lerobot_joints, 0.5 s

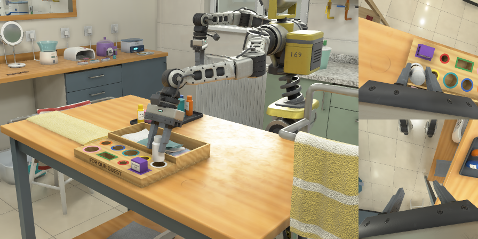R joints 100 10 -92 86 -80 90 -121, 429 25 183, 0 1 -100, -31 95 1, 75. L joints 102 117 -103 59 75 -65 -149, 74 831 90, 2 39 -92, 100 -6 0, 36. Torso joints 433. Base. Camera -644 1752 553, 54 -78 -31, -82 -57 1
{"right_j1.pos": 99.9, "right_j2.pos": 9.6, "right_j3.pos": -92.1, "right_j4.pos": 86.2, "right_j5.pos": -80.1, "right_j6.pos": 89.8, "right_j7.pos": -121.4, "right_grip.pos": 68, "left_j1.pos": 102.0, "left_j2.pos": 117.4, "left_j3.pos": -102.9, "left_j4.pos": 58.5, "left_j5.pos": 74.7, "left_j6.pos": -65.2, "left_j7.pos": -148.7, "left_grip.pos": 33, "t1.pos": 433.0, "forward.pos": 0.0, "left.pos": 0.0, "turn_left.pos": 0.0}

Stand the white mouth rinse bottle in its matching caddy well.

{"right_j1.pos": 99.9, "right_j2.pos": 9.6, "right_j3.pos": -92.1, "right_j4.pos": 86.2, "right_j5.pos": -80.1, "right_j6.pos": 89.8, "right_j7.pos": -121.4, "right_grip.pos": 68, "left_j1.pos": 102.6, "left_j2.pos": 117.4, "left_j3.pos": -104.6, "left_j4.pos": 58.3, "left_j5.pos": 75.0, "left_j6.pos": -64.0, "left_j7.pos": -148.5, "left_grip.pos": 30, "t1.pos": 433.1, "forward.pos": 0.0, "left.pos": 0.0, "turn_left.pos": 0.0}
